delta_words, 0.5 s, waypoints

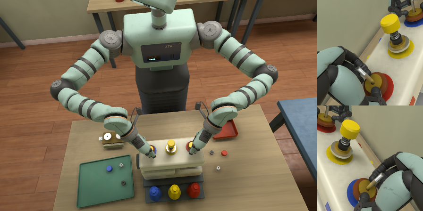R -72 689 245, 20 97 14, 56 1 -83, 13, tips 14 21 90, 15 55 91, 6 37 61. L 96 689 257, -22 97 11, 44 0 90, 12, tips 14 -21 90, 14 -55 92, 5 -36 62. Base. Camera 903, -5 83 55, 100 6 0

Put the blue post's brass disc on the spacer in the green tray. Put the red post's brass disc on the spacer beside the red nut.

R up 1 away 1 tipaway 0 close 13t501509497i502489496m500500495 L left 1 away 1 tipaway 0 close 12t501491497i502510496m500500494 B500499500
